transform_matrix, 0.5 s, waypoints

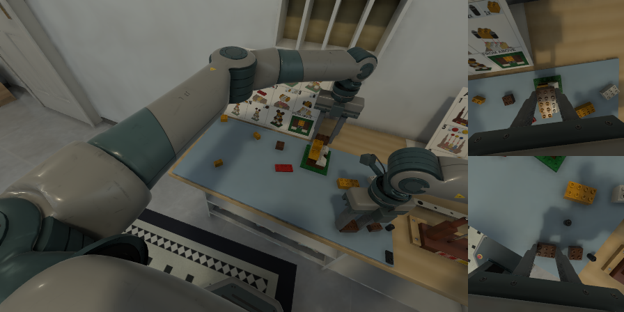R 463 -173 30, 0 0 -100, 42 -91 0, 46. L 726 -37 97, 0 0 -100, 0 -100 0, 46. Camera 126 33 576, 59 29 -75, 43 -90 0
right matrix: 0.909 0.417 0.000 0.463 0.417 -0.909 0.004 -0.173 0.002 -0.004 -1.000 0.030; gripper: 0.046
left matrix: 1.000 0.003 0.001 0.726 0.003 -1.000 -0.002 -0.037 0.001 0.002 -1.000 0.097; gripper: 0.046

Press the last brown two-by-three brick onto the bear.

right matrix: 0.909 0.417 -0.001 0.463 0.417 -0.909 0.005 -0.173 0.001 -0.005 -1.000 0.027; gripper: 0.036
left matrix: 1.000 0.003 -0.001 0.726 0.003 -1.000 -0.001 -0.037 -0.001 0.001 -1.000 0.088; gripper: 0.036
